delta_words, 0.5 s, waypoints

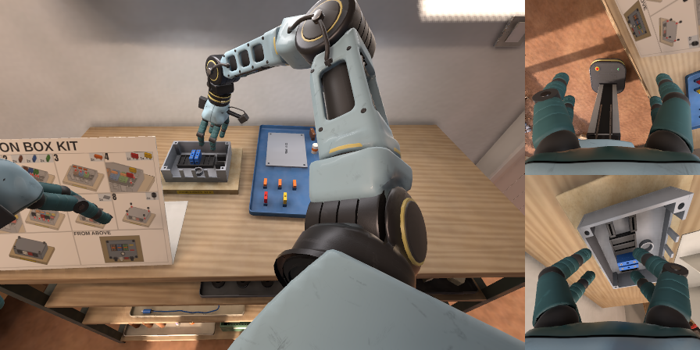R -155 432 590, -28 96 4, -26 -3 -96, 54, tips 19 -35 131, 19 35 131, -19 35 131, -19 -35 131. L -278 278 145, 0 100 0, 51 0 86, 112, tips 19 66 131, 19 -66 131, -19 -66 131, -19 66 131. Base. Head -59 45. Camera 544, 0 71 70, 100 0 0

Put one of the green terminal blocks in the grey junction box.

R right 223 down 2 away 36 tipnear 1 cw 38 tipright 5 open 1t500500500i500500500m500500500r500500500 L right 0 tipaway 0 B500500500
